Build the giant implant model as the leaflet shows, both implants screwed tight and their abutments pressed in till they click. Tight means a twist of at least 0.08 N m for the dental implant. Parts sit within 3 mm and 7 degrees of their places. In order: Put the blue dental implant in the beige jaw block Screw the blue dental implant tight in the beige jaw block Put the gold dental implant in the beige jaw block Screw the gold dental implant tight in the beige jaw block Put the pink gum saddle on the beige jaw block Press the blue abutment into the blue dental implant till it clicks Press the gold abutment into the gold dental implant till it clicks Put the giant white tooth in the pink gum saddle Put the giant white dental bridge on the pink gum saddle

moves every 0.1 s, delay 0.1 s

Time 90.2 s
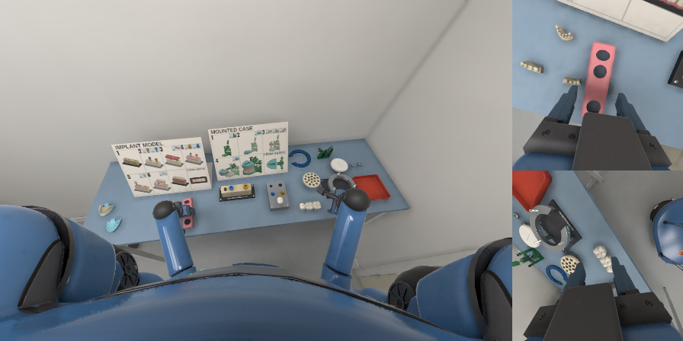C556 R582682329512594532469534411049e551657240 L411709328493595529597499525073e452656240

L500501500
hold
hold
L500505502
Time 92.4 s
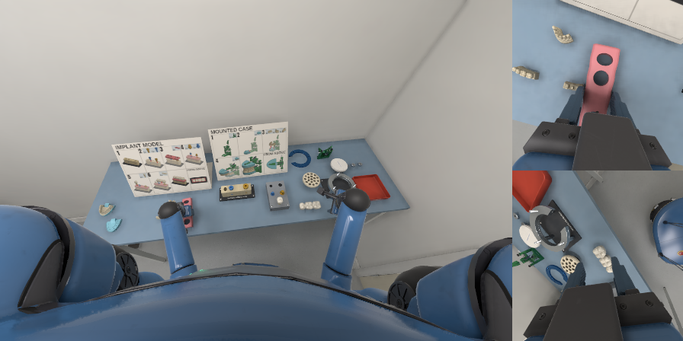C556 R582682329512594532469534411049e551657241 L409716331489595530597503526051e450656242

L503490500
L501479502
L500472501
L500477499
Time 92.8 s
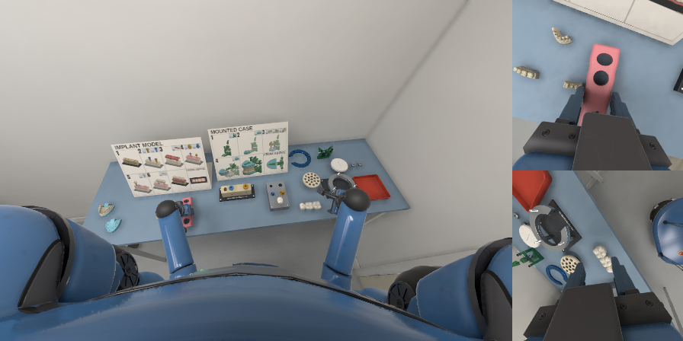C556 R582682329512594532469534411049e551657240 L410711330492595529597500525051e451656241

L500485499
L500493500
L500498500
hold
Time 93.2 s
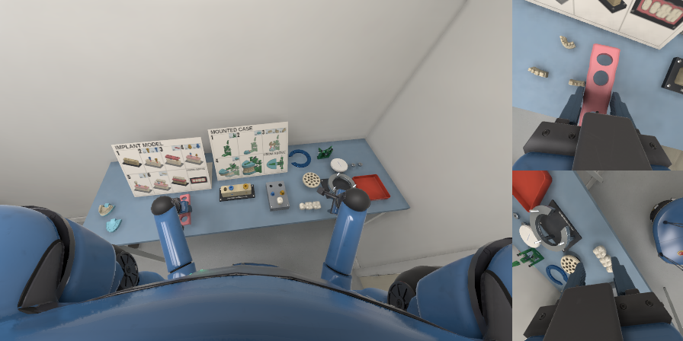C556 R582682329512594532469534411049e551657240 L410704331492595529597500525051e450656242

hold
L507497503500496500500
L516494507500490500500
L527490513500483500500
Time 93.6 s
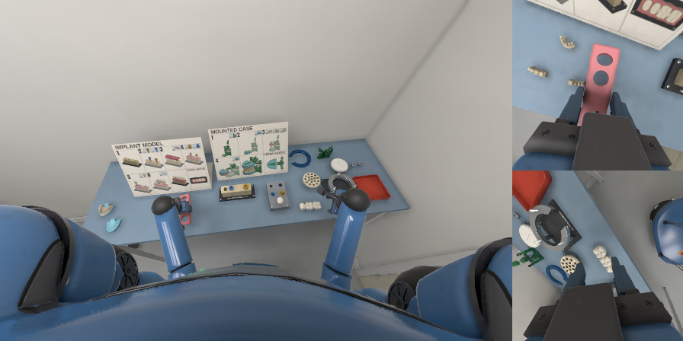C556 R582682329512594532469534411049e551657240 L411704331491595529596500528051e450656242

L536487517500477499500
L542486520500473499500
L544486522500472500500
L544489522500471500500
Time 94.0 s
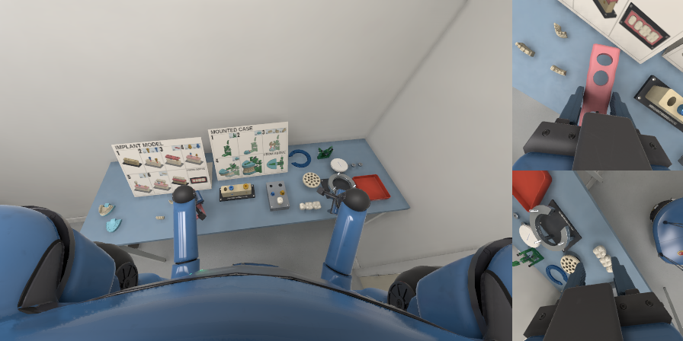C556 R582682329512594532469534411049e551657240 L428698339481595524579501562051e445657249

L544492522500471499500
R500500500 L544495522500471499500
L544496522501471499500
L544497522501471499500
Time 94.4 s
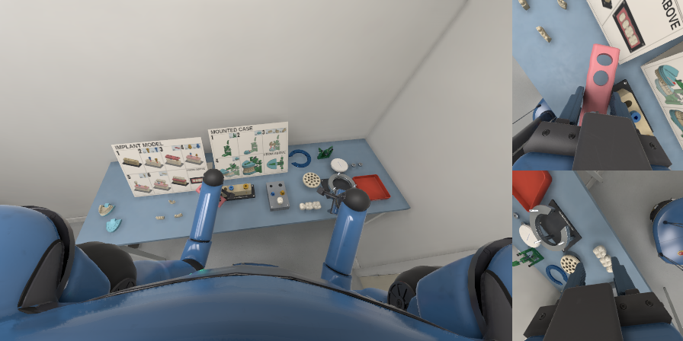C556 R582682329512594532469534411049e551657240 L448695349472595513545501589051e449656267

L543498522500471499500
L540498521500473499500
L536499519500476500500
L528503515500480500500
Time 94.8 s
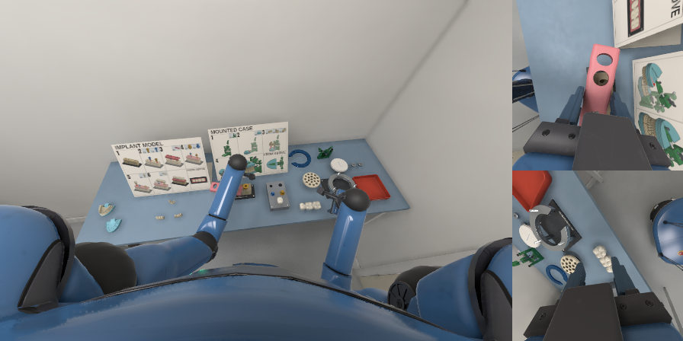C556 R582682329512594532469534411049e551657240 L464695358470595502508500600051e456651282

L520507510501486499500
L511509505501493499500
L503508501
L500505499
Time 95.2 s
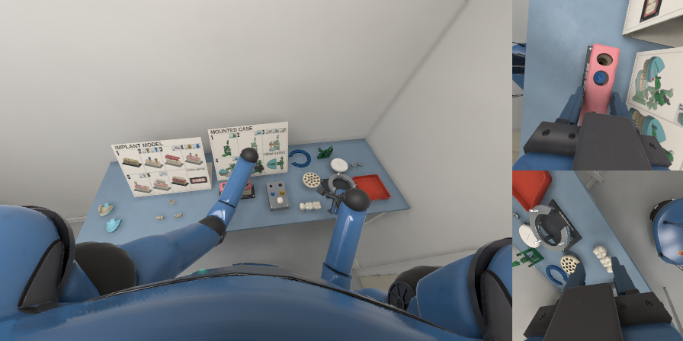C556 R582682329512594532469534411049e551657240 L473697362470595496486500599051e461647291

hold
hold
hold
L500500500
L500502500500499500500
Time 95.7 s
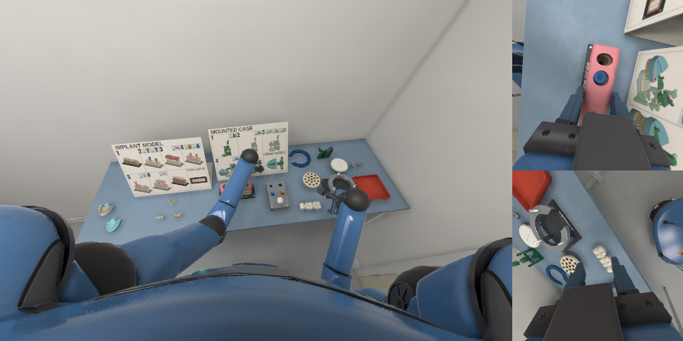C556 R582682329512594532469534411049e551657240 L473699362470595496486500599051e461647291

L499503500
L499503500
L500504500
L500505499
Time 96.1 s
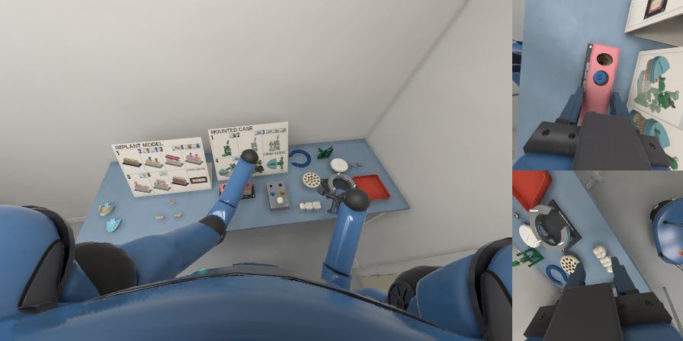C556 R582682329512594532469534411049e551657240 L473700363470595495485500599051e461647291

L500506499
L500500500500500500500
hold
hold
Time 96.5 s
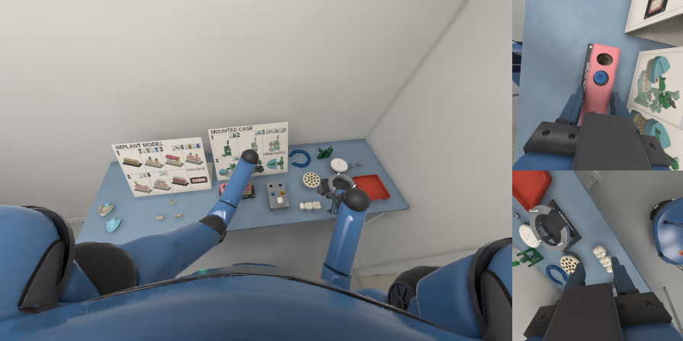C556 R582682329512594532469534411049e551657240 L473700363470595495485500599051e461646291

hold
hold
hold
L500499499
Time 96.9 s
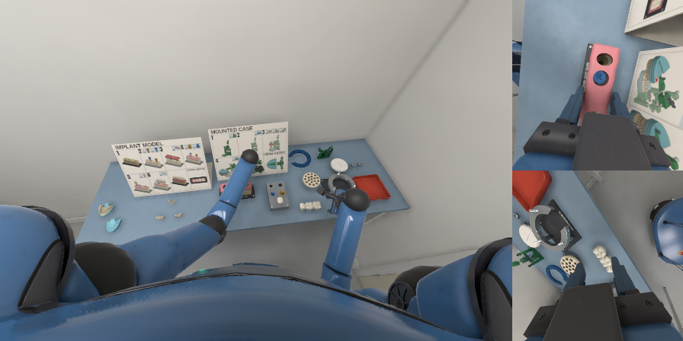C556 R582682329512594532469534411049e551657240 L473700363470595496485500599051e461646291

L500498499
hold
L500498500
L500499500
L500502500
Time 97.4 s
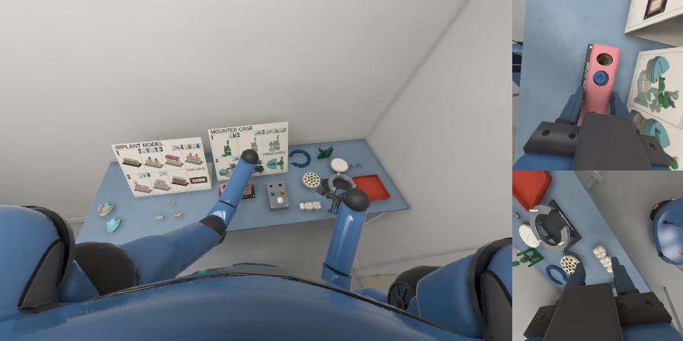C556 R582682329512594532469534411049e551657240 L473699363470595495485500599051e461647291

L500504500
L500504500
L500506500
L500508500
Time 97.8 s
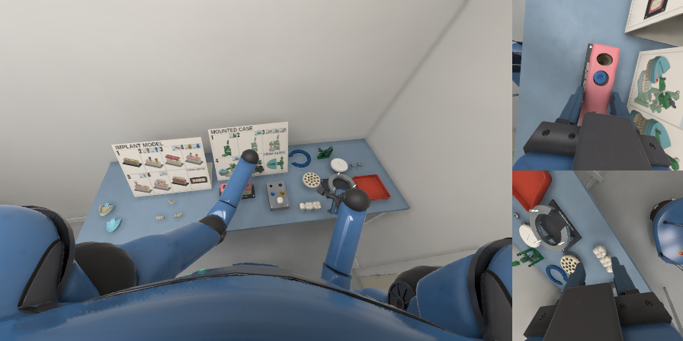C556 R582682329512594532469534411049e551657241 L473700363469595495485500599051e461646292

L500500500
hold
hold
hold
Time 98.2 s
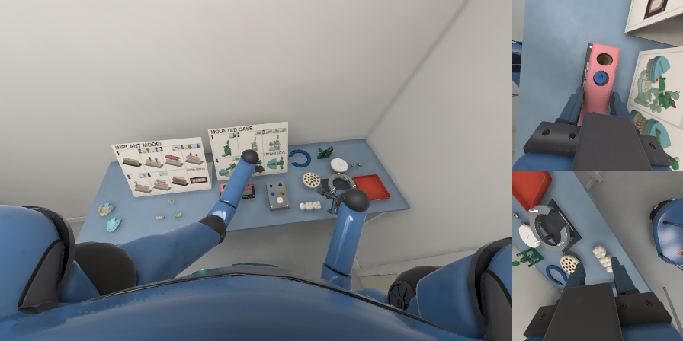C556 R582682329512594532469534411049e551657240 L473700362469595495485500599051e461646291

hold
hold
hold
L500498500
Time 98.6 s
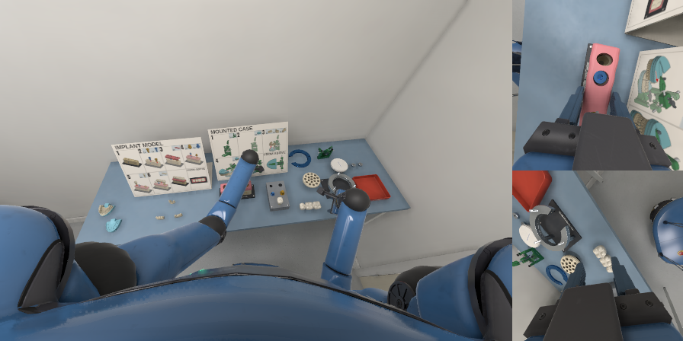C556 R582682329512594532469534411049e551657240 L473700363470595496485500599051e461647291

L500497500
L500498500500501500500
L500500499
L500502499
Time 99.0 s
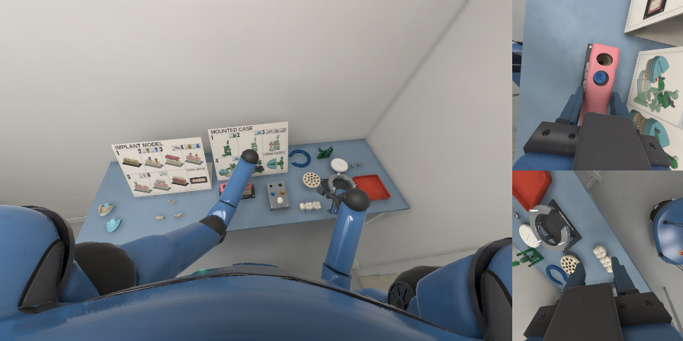C556 R582682329512594532469534411049e551657240 L473700362470595496486500599051e461647291

L500504500
L500504500
L500504500
L500504500
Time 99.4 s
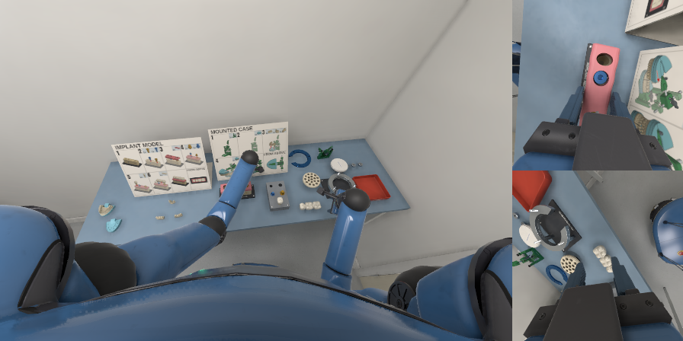C556 R582682329512594532469534411049e551657240 L473701362470595496486500599051e461647291

L500504500
L500504500
L500503500
hold
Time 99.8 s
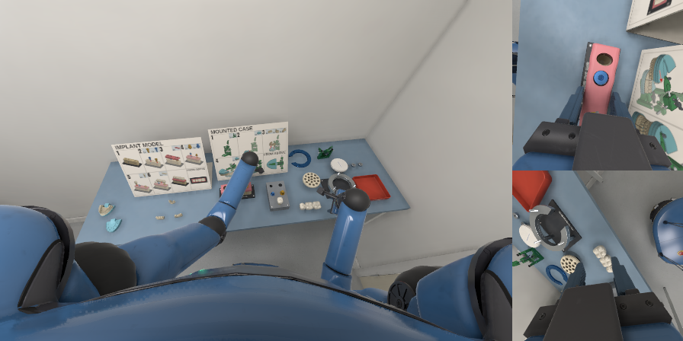C556 R582682329512594532469534411049e551657240 L473703362470595496486500599051e461647291

hold
hold
L500500500500500500518
L500499500
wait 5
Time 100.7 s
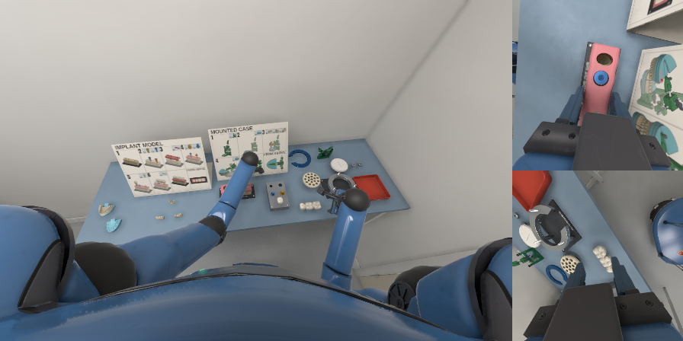C556 R582682329512594532469534411049e551657240 L473703362470595496486500599053e461647291

hold
hold
hold
R494500502499495499503 L501492500
R487501506498489497491 L499484499502500499500
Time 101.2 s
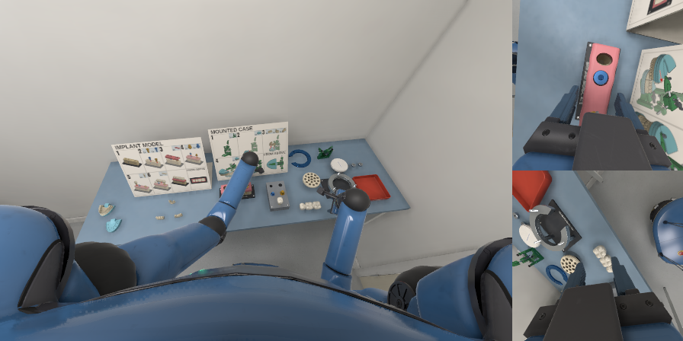C556 R581682329511594532472534410049e551657240 L474702362470595496486500599069e461647291

R479502510497481495500 L487480496507501497500
R473503512496475494482 L472480491511502496500
R468504514496472493500 L462481488513502495500
R465504515496470493500 L457483487514502495500
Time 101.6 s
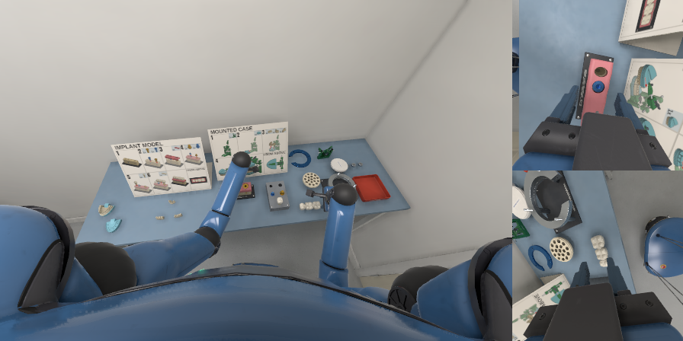C556 R570683335509595530507530405035e552657243 L463693359475596511488486598069e454653278

R465505515497469494500 L456484487512501496500
R466505516498470495500 L456485486508501497500
R467507516498470495500 L456487485505501497500
R467507516499469495503 L456488485
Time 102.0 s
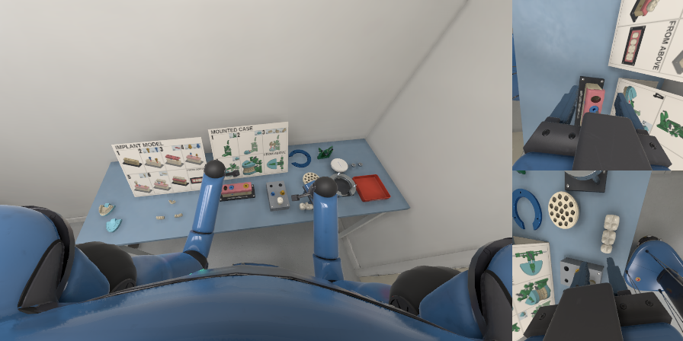C556 R555686342504596529552523418035e553657249 L444686353482595524489473596069e447656264

R466508516500469495500 L456488484501500498500
R466508516500469494500 L455489483501500498500
R466508515498470494500 L454490483502500499500
R467509514495470494495 L455491484502500500500
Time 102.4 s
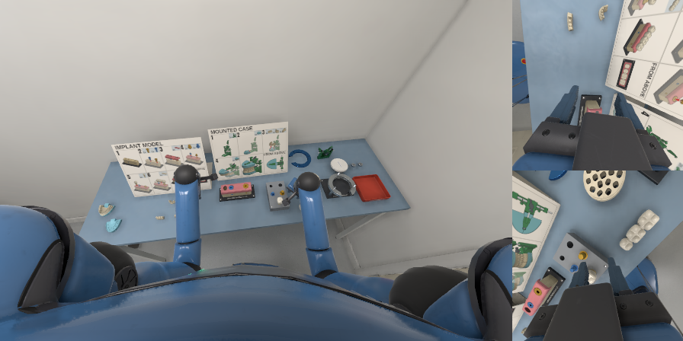C556 R540690348499596528586515451038e551656256 L424682346485595527488471595069e445657257

R469510512491471494500 L457493485502500500500
R470511511488472494500 L461495487502500500500
R472510510487473495500 L468499490502500501500
R475510509488476497500 L476502494
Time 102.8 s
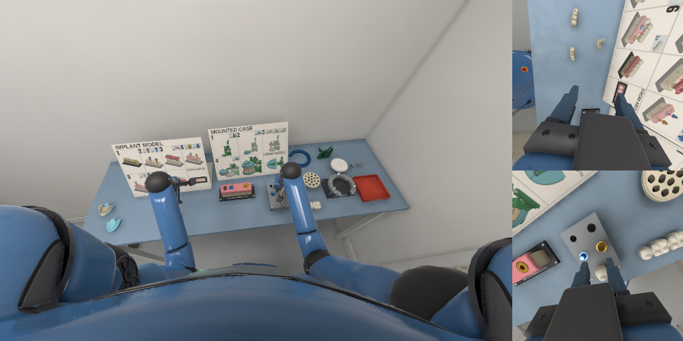C556 R527695353499599512600502491033e546653271 L407679340486594530489468594069e444657255

R481511507490481498500 L486505498501500500500
R487513504493487499500 L494507501
R493513502496493500500 L499505501
R498510500499497500500
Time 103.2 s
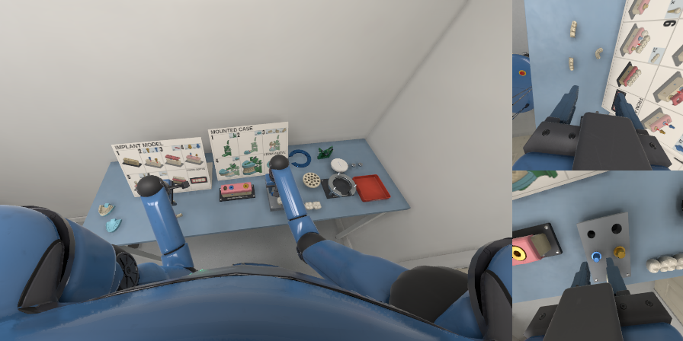C556 R520700355500600500599500512033e543650279 L404682340486594531489468594069e444657255

R500505500 L501499500
hold
hold
hold
R500504500 L500500500
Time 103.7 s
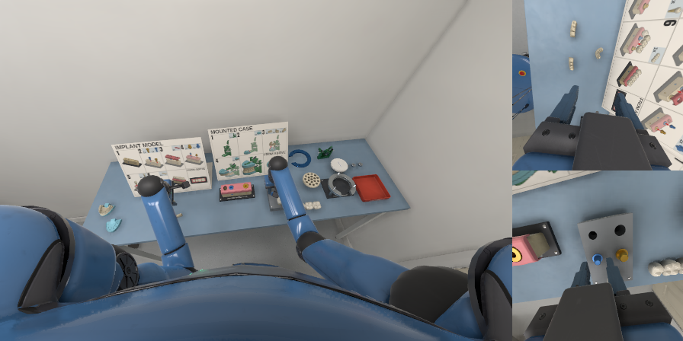C556 R520702356500600500599500513033e543650279 L404682340486594531489467594069e444657255

R500509500
R500512500
R500512500
R500510500
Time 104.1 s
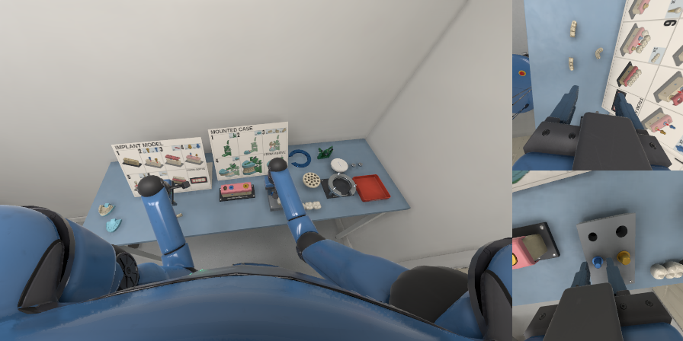C556 R520706356500600500599500513033e543650279 L404682340486594531489467594069e444657255

R500506500
R500503500
hold
hold
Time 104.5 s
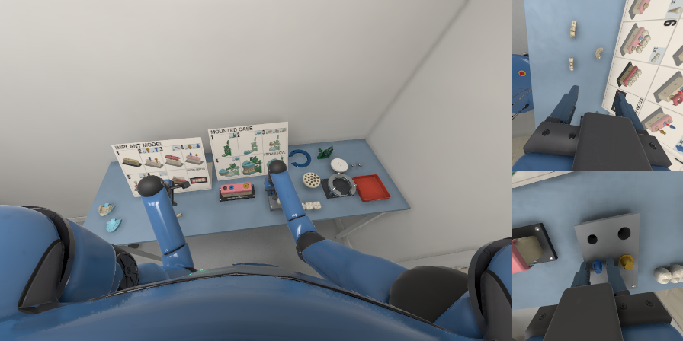C556 R520708356500600500599500513033e543650279 L404682340486594531489467594069e444657255

R500499499500500500467
hold
hold
R500500500
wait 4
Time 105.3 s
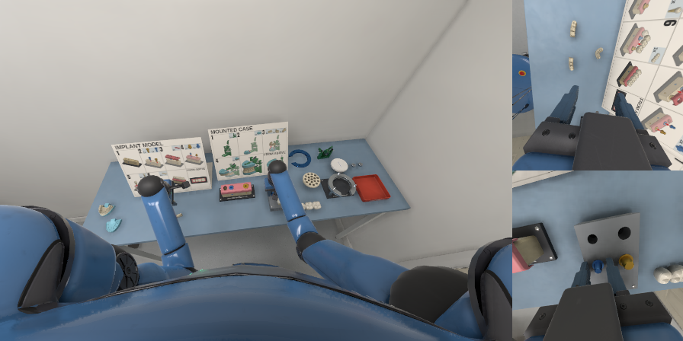C556 R520708356500600500599500513024e543650279 L404682340486594531489467594069e444657255

hold
hold
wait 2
R500492500
R500484500
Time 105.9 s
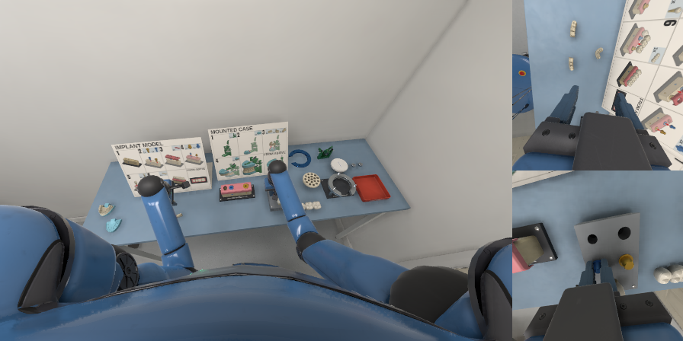C556 R520708356500600500599500513014e543650279 L404682340486594531489467594069e444657255

R500479500
R500478500
R500482500
R500489500
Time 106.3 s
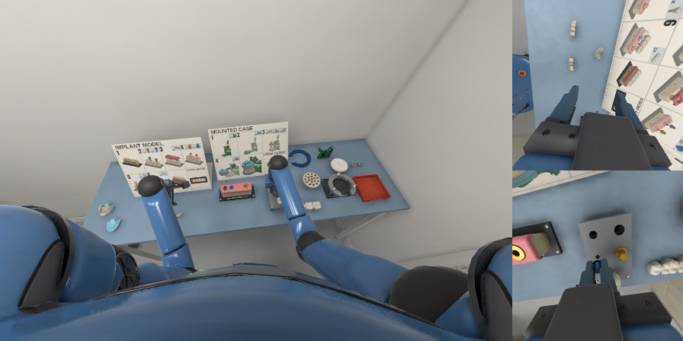C556 R520699356500600500599500513014e543650279 L404682340486594531489467594069e444657255

R500495500
R500498500
hold
hold
R493497500
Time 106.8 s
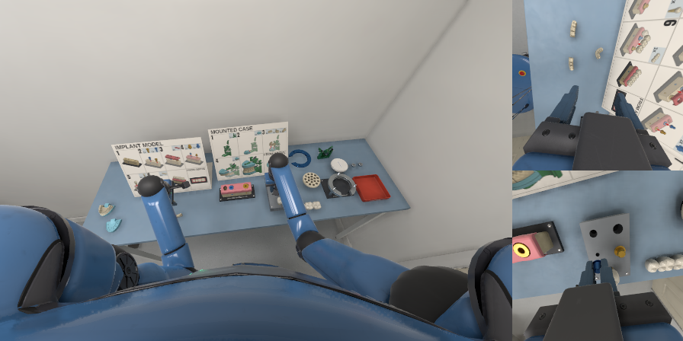C556 R520697356500600500599500513014e543650280 L404682340486594531489467594069e444657255

R483494501
R469495503
R457498505
R450498506
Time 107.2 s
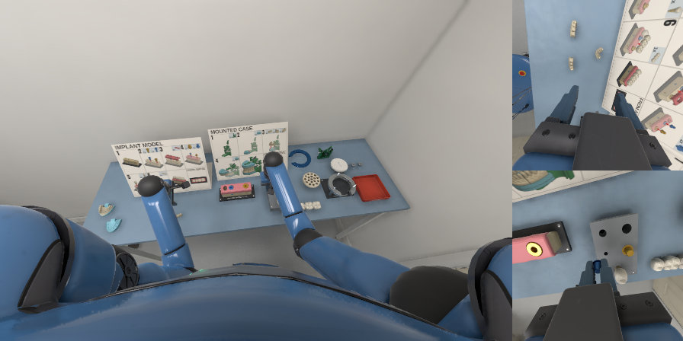C556 R510695357500600500599499513014e537647284 L404682340486594531489467594069e444657255

R448498505
R448498505
R448498505
R450498505
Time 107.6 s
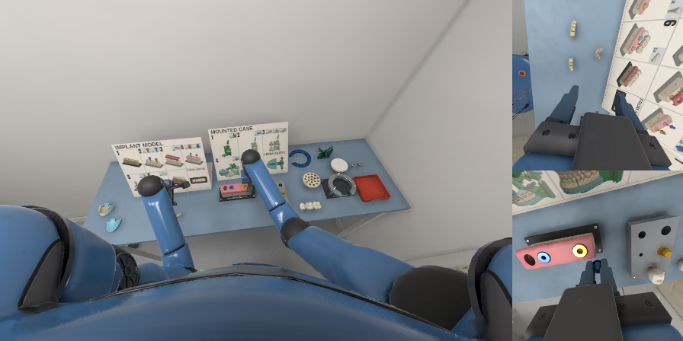C556 R487695359501600500599499513014e525640291 L404682340486594531489467594069e444657255

R454498505
R462499504
R470500503
R482504502
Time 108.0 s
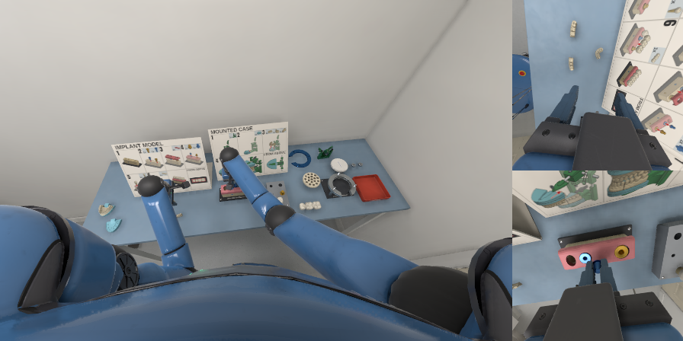C556 R469695361501600500599499513014e515630297 L404682340486594531489467594069e444657255

R493507501
R499505500
hold
hold
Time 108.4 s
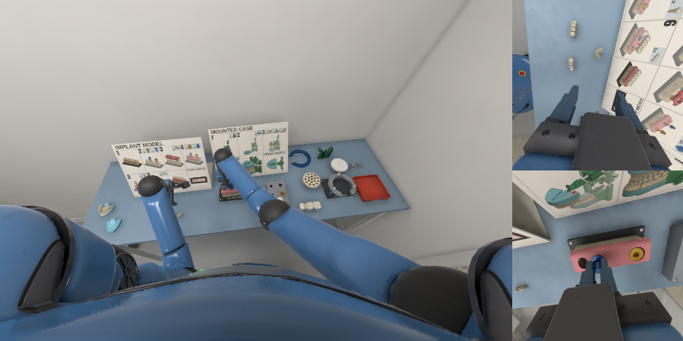C556 R465697361500600500599500513014e513628298 L404682340486594531489467594069e444657255

hold
R500500500
R500501500
R500503500
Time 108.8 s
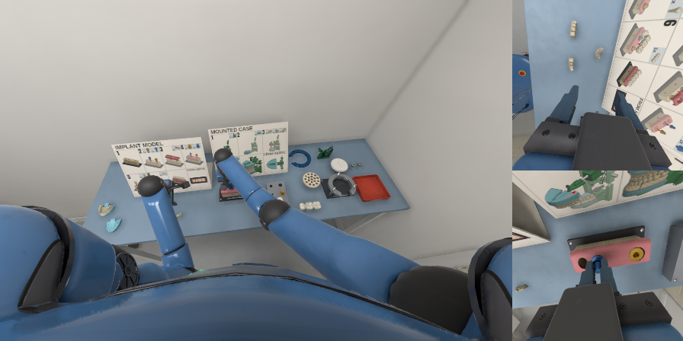C556 R465697361500600500599500513014e513628298 L404682340486594531489467594069e444657255

R500504500
R500505500
R500505500
R500507500
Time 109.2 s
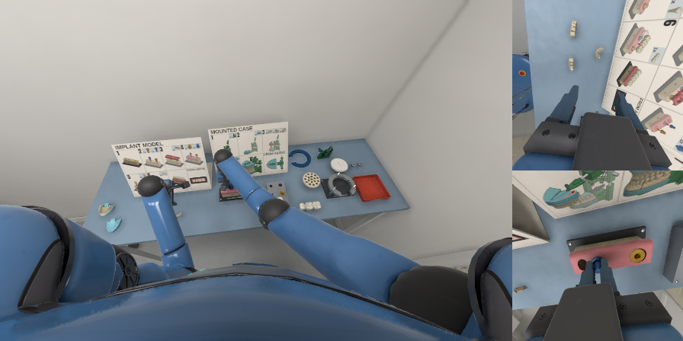C556 R465699362500600500599500513014e512628299 L404682340486594531489467594069e444657255

R500507500
R500505500
hold
hold
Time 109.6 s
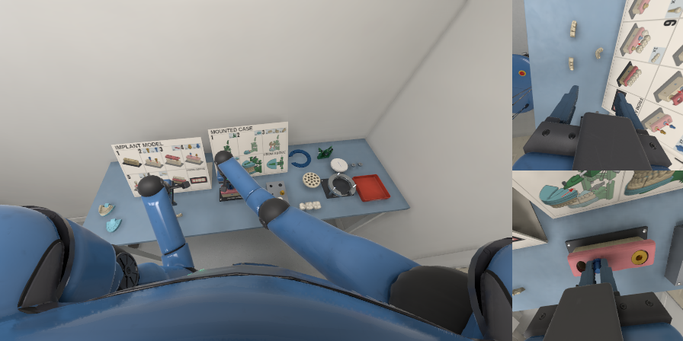C556 R465700362500600500599500513014e512628299 L404682340486594531489467594069e444657255

hold
hold
R500501500
R500500500500500501518
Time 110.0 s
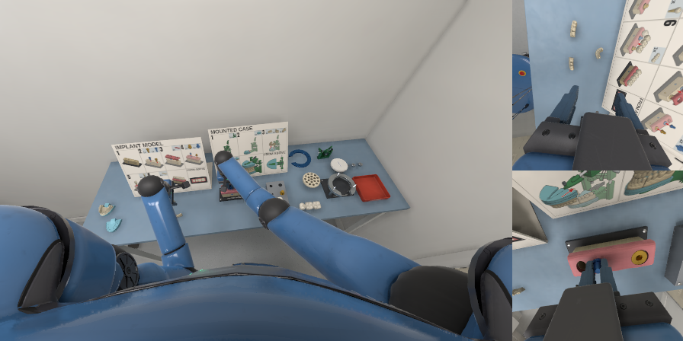C556 R465700362500600500599500513014e512628299 L404682340486594531489467594069e444657255

R500499500
hold
hold
hold
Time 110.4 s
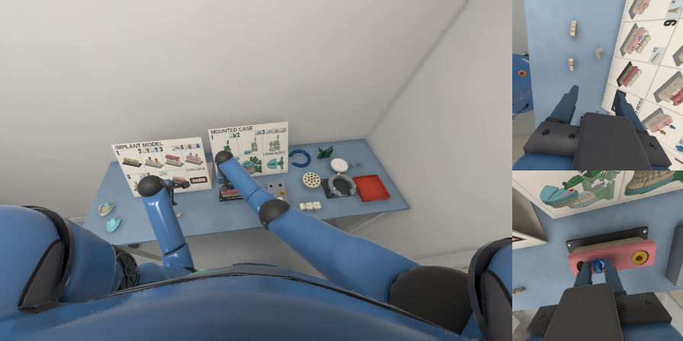C556 R465700361500600500599500513032e513628298 L404682340486594531489467594069e444657255

hold
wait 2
R500491500
R502483500501500500505
R512484501506500503500
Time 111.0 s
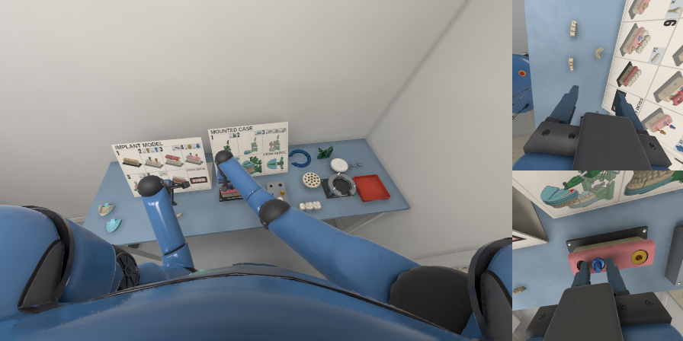C556 R465699361500600500599500513032e513629298 L404682340486594531489467594069e444657255

R522488501511501506500
R530491501513501508504
R539494501515500509500
R547497501516500508500
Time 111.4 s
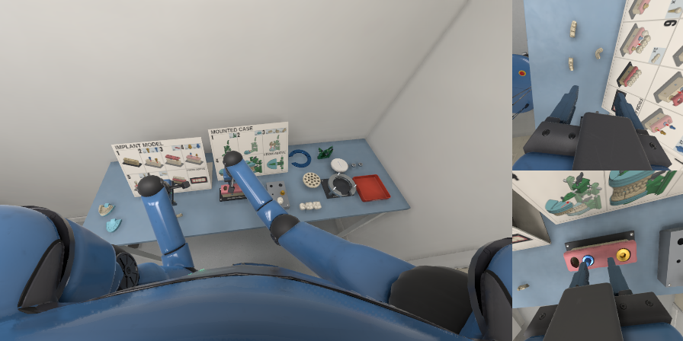C556 R475692362490598517599508513037e528644284 L404682340486594531489467594069e444657255

R550499499512500504500
R551502498507500501500
R551504498503500498500
R551505497499501496500
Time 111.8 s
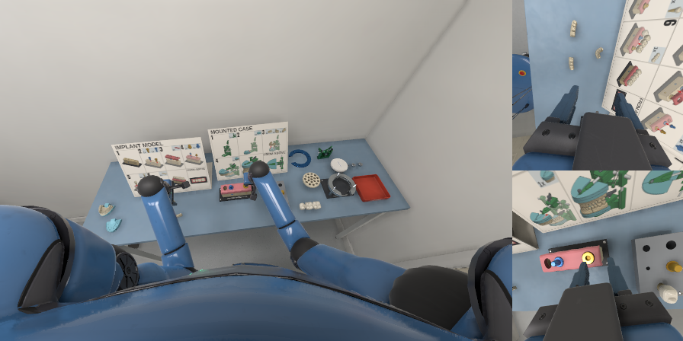C556 R497692362484594531598511515036e541652272 L404682340486594531489467594069e444657255

R552506496494501494500
R552507494488500493500
R549508493484500493500
R543508493483501493500
